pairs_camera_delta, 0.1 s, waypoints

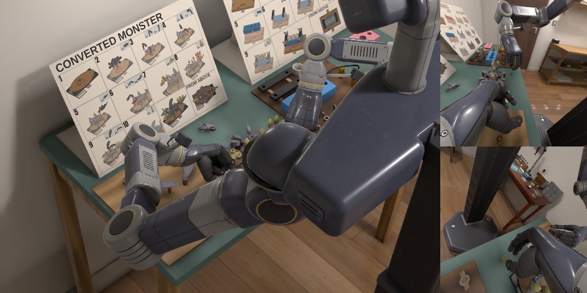R 211 -11 1772, -1 68 73, -29 70 -66, 16, tips 15 31 124, 24 62 125, 7 62 126, -10 40 66, -21 39 60. L 21 83 1651, 57 78 24, -57 60 -56, 13, tips 15 -27 125, 15 -67 126, 7 -44 74, -10 -40 66, -21 -39 60. Base. Camera 1345, 1 -68 -73

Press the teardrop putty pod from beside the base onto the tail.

R: position x=-1 y=+6 z=+8 rotation rx=+0.2 ry=+0.1 rz=+0.2 grip=+1 thumb thumb_x=+0 thumb_y=-1 thumb_z=+0 index index_x=+0 index_y=+0 index_z=+0 middle middle_x=+0 middle_y=+0 middle_z=+0 ring ring_x=+0 ring_y=+0 ring_z=-1 little little_x=+0 little_y=+0 little_z=+0 | L: position x=+0 y=+0 z=-1 rotation rx=-0.4 ry=-0.1 rz=+0.0 grip=-1 thumb thumb_x=+0 thumb_y=-1 thumb_z=+0 index index_x=+1 index_y=+1 index_z=+0 middle middle_x=+0 middle_y=+0 middle_z=+0 little little_x=-1 little_y=+0 little_z=-1 | base forward=+0 left=+0 turn_left=+0.0
